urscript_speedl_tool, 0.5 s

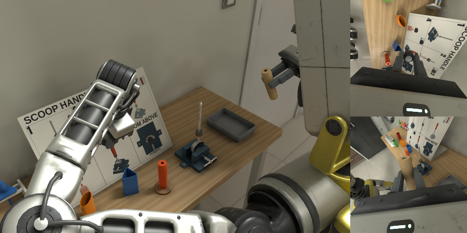R 272 460 769, -81 50 -30, -30 7 95, 26. L -162 486 552, -27 92 28, -61 -38 69, 26. Base. Camera 769, 0 61 79, 100 0 0

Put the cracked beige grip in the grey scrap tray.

speedl(in_tool([-0.117, -0.016, 0.017, -0.06, -0.29, 0.11]), a=5) # right
rq_move(221) # right
speedl(in_tool([0.000, 0.000, 0.000, 0.00, 0.00, 0.00]), a=5) # left
rq_move(220) # left
set_base([0.000, 0.000, 0.000])
